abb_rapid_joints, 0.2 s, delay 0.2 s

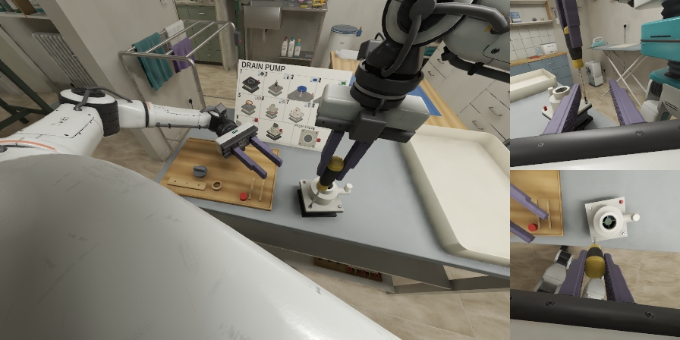R joints 103 10 -86 92 -76 96 -111, 405 19 239, 0 0 -100, 25 -97 0, 29. L joints 67 58 -96 79 -7 81 63, 401 156 164, -26 -96 -5, -96 26 0, 50. Torso joints 375. Base. Head 32 52. Camera 134 40 526, 52 32 -79, 53 -85 0
T_ROB_R: MoveAbsJ [103.5,9.9,-86.0,91.7,-76.4,95.7,-111.3], vmax, fine, tool0;
T_ROB_R: g_MoveTo 28.6;
T_ROB_L: MoveAbsJ [67.1,57.8,-95.9,78.9,-6.8,81.3,63.2], vmax, fine, tool0;
T_ROB_L: g_MoveTo 49.8;
Set_torso [374.7];
Set_base [0.0,0.0,0.0];
Set_head [32.0,52.3];

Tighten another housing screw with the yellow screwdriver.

T_ROB_R: MoveAbsJ [103.1,9.8,-86.7,91.9,-76.8,95.0,-116.3], vmax, fine, tool0;
T_ROB_R: g_MoveTo 18.7;
T_ROB_L: MoveAbsJ [67.1,57.7,-95.9,78.7,-6.8,81.4,63.2], vmax, fine, tool0;
